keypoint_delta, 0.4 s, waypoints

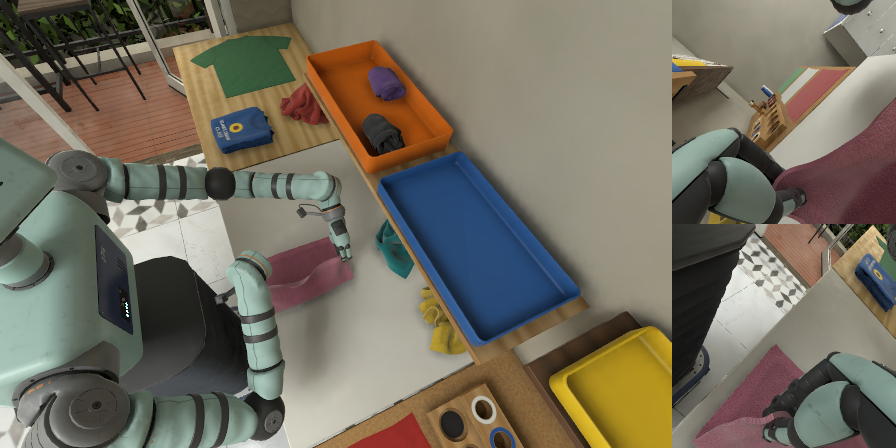R -198 807 273, 10 95 -29, -33 31 89, 0, tips 10 32 105, 19 42 106, 4 42 106. L 25 807 367, 10 95 -28, -44 30 85, 0, tips 17 -37 103, 14 -48 105, 4 -41 102. Base. Camera 1696, 1 86 51, 100 -1 0

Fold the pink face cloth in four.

R473536563511483469511489466t505526489i497483492m500490495 L471537563517488467516482469t498484492i503515494m500501500 B500500500
